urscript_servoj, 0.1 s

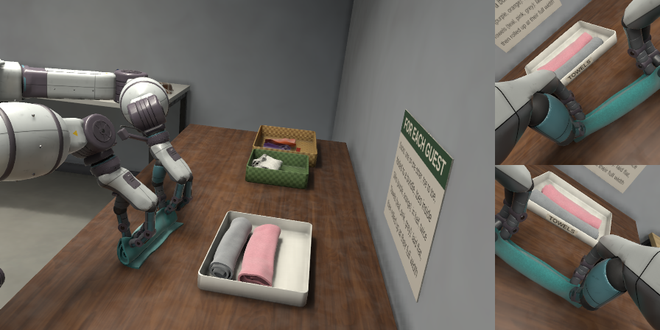R joints 135 49 -103 114 65 -72 76, 741 -145 866, -13 3 -99, 99 -7 -13, 2, tips 22 46 153, 30 68 154, 6 69 154. L joints 122 38 -86 106 64 -74 58, 769 36 866, -13 0 -99, -96 23 13, 1, tips 22 -47 152, 30 -68 154, 6 -68 153. Torso joints 297. Base. Camera 1093 -1069 1402, -10 94 -33, 99 14 9
servoj([2.3643, 0.8467, -1.7968, 1.9966, 1.1404, -1.2575, 1.3252]) # right
rq_move(250) # right
set_thumb([0.022, 0.046, 0.153]) # right
set_index([0.030, 0.068, 0.154]) # right
set_middle([0.006, 0.069, 0.154]) # right
servoj([2.1303, 0.6652, -1.5047, 1.8543, 1.1223, -1.2975, 1.0130]) # left
rq_move(254) # left
set_thumb([0.022, -0.047, 0.152]) # left
set_index([0.030, -0.068, 0.154]) # left
set_middle([0.006, -0.068, 0.153]) # left
set_torso([0.297])
set_base([0.000, 0.000, 0.0000])

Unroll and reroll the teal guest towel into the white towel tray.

servoj([2.3520, 0.8310, -1.7771, 1.9129, 1.2713, -1.2530, 1.2357]) # right
rq_move(255) # right
set_thumb([0.022, 0.058, 0.149]) # right
set_index([0.030, 0.061, 0.151]) # right
set_middle([0.006, 0.067, 0.153]) # right
servoj([2.1279, 0.6352, -1.4883, 1.7642, 1.2374, -1.3221, 0.9406]) # left
rq_move(255) # left
set_thumb([0.023, -0.056, 0.149]) # left
set_index([0.030, -0.060, 0.151]) # left
set_middle([0.006, -0.067, 0.153]) # left
set_base([0.000, 0.000, 0.0002])
